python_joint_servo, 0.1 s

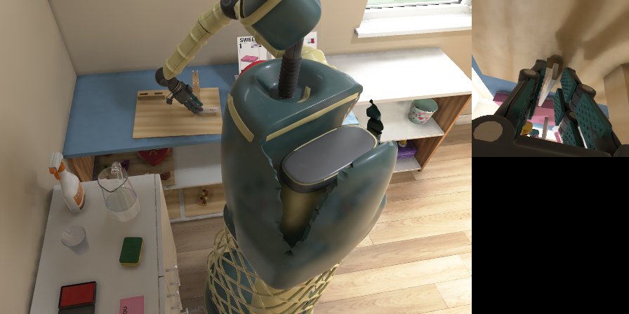R joints 103 1 30 80 -60 -72 -5, 732 -98 62, -26 -51 -82, 88 -47 1, 22. Torso joints 749. Base. Camera -452 505 1230, 53 -38 -76, -56 -83 3
arm.servo_j([1.791, 0.018, 0.526, 1.399, -1.039, -1.261, -0.087])
arm.gripper.move(0.022)
torso.move(0.749)
base.move(0.000, 0.000, 0.000)

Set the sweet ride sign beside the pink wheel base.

arm.servo_j([1.787, 0.020, 0.520, 1.403, -1.042, -1.252, -0.086])
